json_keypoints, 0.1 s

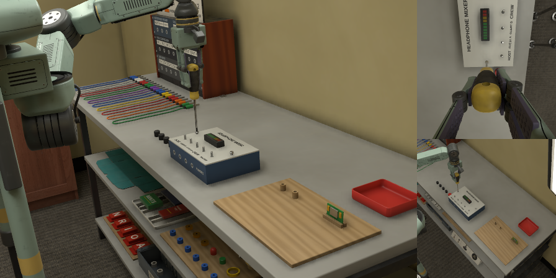R 664 133 225, 0 0 -100, -100 8 0, 30. Base. Camera -8 -1182 576, 44 83 -34, 86 -50 -8
{"arm": {"points": [664.5, 133.7, 345.5, 689.1, 131.5, 225.4, 638.9, 135.4, 225.6]}, "base": [0.0, 0.0, 0.000]}

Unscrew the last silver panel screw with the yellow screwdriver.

{"arm": {"points": [664.9, 134.6, 343.5, 682.2, 142.5, 223.4, 647.2, 125.8, 223.5]}}
